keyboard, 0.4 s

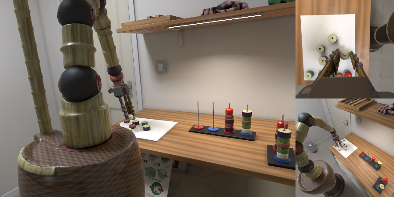R -140 364 1166, 22 97 -11, -47 1 -88, 36. Base. Camera 482, -2 23 97, 100 8 0

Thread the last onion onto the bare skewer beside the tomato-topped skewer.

> d89 r40 s13 q14 x1
